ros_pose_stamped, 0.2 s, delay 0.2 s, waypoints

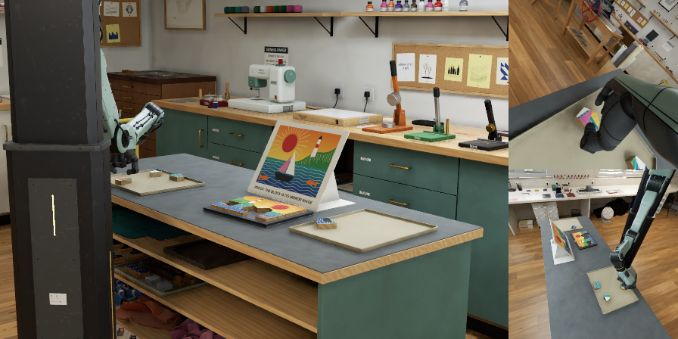R 636 25 39, 0 0 -100, 36 93 0, 28, tips 22 24 129, 22 89 130, 8 52 90, -13 49 79. Base. Camera -2019 -658 599, 98 7 -20, 7 -100 0
pose: {position: {x: 0.6361, y: 0.0250, z: 0.0390}, orientation: {x: -0.183, y: -0.983, z: 0.000, w: 0.001}}
gripper: {position: 0.0276}
thumb: {thumb_x: 0.0219, thumb_y: 0.0238, thumb_z: 0.1287}
index: {index_x: 0.0220, index_y: 0.0888, index_z: 0.1299}
middle: {middle_x: 0.0078, middle_y: 0.0523, middle_z: 0.0898}
ring: {ring_x: -0.0134, ring_y: 0.0485, ring_z: 0.0792}
base: {forward: 0.0000, left: 0.0000, turn_left: 0.000}

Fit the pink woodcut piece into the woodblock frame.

pose: {position: {x: 0.6363, y: 0.0249, z: 0.0215}, orientation: {x: -0.188, y: -0.982, z: 0.001, w: -0.002}}
thumb: {thumb_x: 0.0220, thumb_y: 0.0237, thumb_z: 0.1287}
index: {index_x: 0.0219, index_y: 0.0888, index_z: 0.1299}
middle: {middle_x: 0.0078, middle_y: 0.0521, middle_z: 0.0888}
ring: {ring_x: -0.0134, ring_y: 0.0487, ring_z: 0.0788}
